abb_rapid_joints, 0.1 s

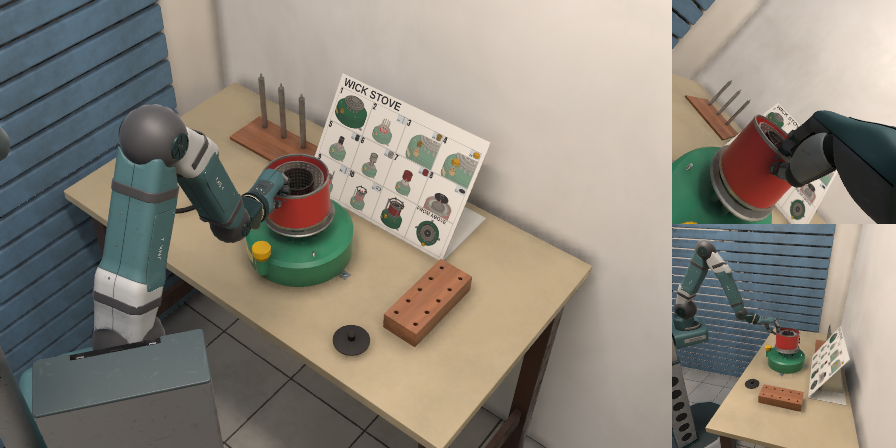R joints 40 20 139 -48 -1, 468 -322 223, 40 -35 -85, 66 -53 53, 0, tips 15 37 124, 21 52 125, 5 51 125. Torso joints 667. Base. Camera -827 -122 1427, 69 -17 -70, -24 -97 0
MoveAbsJ [39.9,20.0,138.9,-47.8,-1.0], vmax, fine, tool0;
g_MoveTo 0.0;
Set_thumb [15.1,36.7,123.7];
Set_index [21.5,51.5,124.9];
Set_middle [5.0,51.1,124.7];
Set_torso [667.4];
Set_base [0.0,0.0,0.0];

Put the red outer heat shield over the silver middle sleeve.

MoveAbsJ [39.9,21.0,138.6,-48.9,-1.0], vmax, fine, tool0;
Set_thumb [15.2,49.4,119.4];
Set_index [20.0,43.0,120.6];
Set_middle [5.0,44.3,120.9];
